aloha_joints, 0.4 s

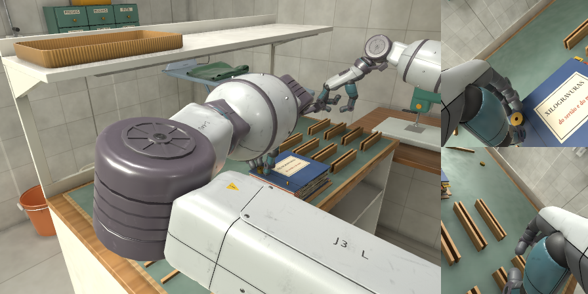R joints 129 51 -79 62 105 -70 -33, 929 -431 125, 0 0 -100, 75 66 0, 14, tips 24 34 133, 26 82 135, 9 54 93. L joints 142 32 -101 101 68 -70 73, 824 9 91, -1 -2 -100, -100 5 1, 27, tips 21 -34 153, 34 -82 154, 9 -82 154. Torso joints 286. Base. Camera 236 527 519, 76 -49 -43, -55 -83 -2
[2.477, 0.551, -1.766, 1.762, 1.192, -1.229, 1.271, 0.23, 0.021, -0.034, 0.153, 0.034, -0.082, 0.154, 0.009, -0.082, 0.154, 2.244, 0.897, -1.380, 1.076, 1.830, -1.230, -0.578, 0.11, 0.024, 0.034, 0.133, 0.026, 0.082, 0.135, 0.009, 0.054, 0.093, 0.286, 0.000, 0.000, 0.000]

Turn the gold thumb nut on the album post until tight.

[2.494, 0.351, -1.795, 1.620, 1.255, -1.710, 1.986, 0.23, 0.021, -0.034, 0.153, 0.034, -0.082, 0.154, 0.009, -0.082, 0.154, 2.246, 0.897, -1.380, 1.075, 1.830, -1.231, -0.578, 0.12, 0.025, 0.034, 0.133, 0.026, 0.082, 0.135, 0.009, 0.054, 0.093, 0.285, 0.000, 0.000, 0.000]
